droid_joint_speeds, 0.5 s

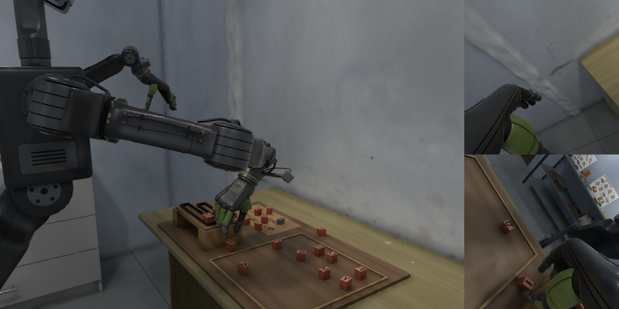R joints 73 26 -92 70 103 -108 -158, 426 -175 66, -10 16 -98, -94 -35 4, 17, tips 15 24 125, 15 70 126, 6 43 74, -10 40 66, -22 39 59. L joints 84 79 -56 106 78 -85 30, 462 420 354, -1 0 -100, -100 -9 1, 96, tips 15 12 123, 21 -106 124, 4 -106 125, -13 -107 122, -28 -104 102. Torso joints 408. Base. Camera -33 -952 462, 50 84 -20, 86 -52 -1

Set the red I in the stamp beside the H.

[-0.03, -0.02, -0.01, -0.04, -0.03, 0.02, -0.03, 0.82, 0.000, 0.000, 0.000, 0.000, 0.000, 0.000, 0.000, 0.000, 0.000, 0.000, 0.000, 0.000, 0.000, 0.000, 0.000, 0.00, 0.00, 0.00, 0.00, 0.00, 0.00, 0.00, 0.00, 0.000, 0.000, 0.000, 0.000, 0.000, 0.000, 0.000, 0.000, 0.000, 0.000, 0.000, 0.000, 0.000, 0.000, 0.000, 0.000, 0.000, 0.000, 0.000]
